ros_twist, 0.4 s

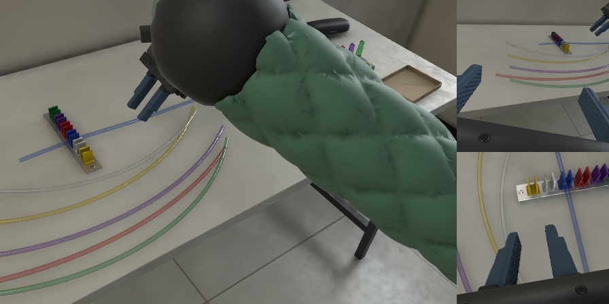R 795 -564 899, 43 47 -77, 81 -57 10, 29. L 709 -11 977, 60 -78 -19, -80 -58 -13, 110. Camera 471 120 1475, 15 -73 -67, -95 -28 10

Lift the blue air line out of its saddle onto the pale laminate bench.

right_twist: {linear: {x: 0.180, y: -0.001, z: -0.056}, angular: {x: 0.00, y: 0.00, z: 0.00}}
right_gripper: {position: 0.029}
left_twist: {linear: {x: 0.000, y: 0.001, z: 0.000}, angular: {x: 0.00, y: 0.00, z: 0.00}}
left_gripper: {position: 0.110}
